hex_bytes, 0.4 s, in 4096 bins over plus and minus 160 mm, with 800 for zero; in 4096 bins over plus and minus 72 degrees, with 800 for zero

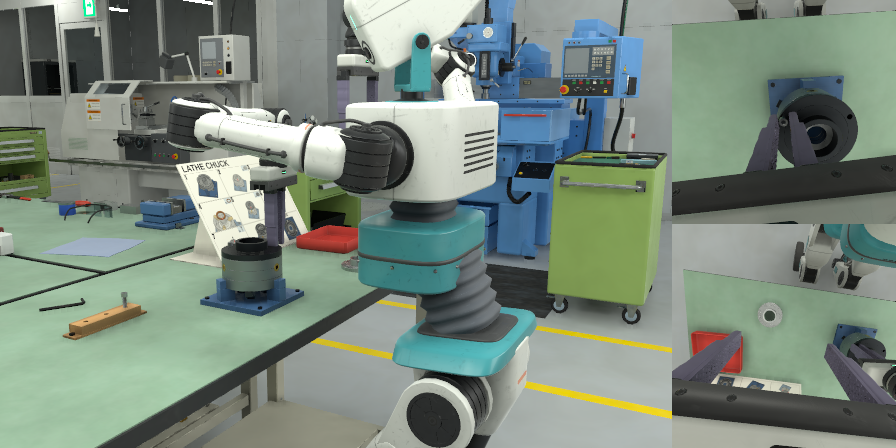R 54 84 1647, 0 100 0, -50 0 -86, 128. L -136 324 1457, 0 100 0, -42 0 -91, 17. Base. Camera 1256, 0 20 98, 100 0 0

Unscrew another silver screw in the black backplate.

8008008008008008000007FB7FF7FD8087FEA39FFF800800800
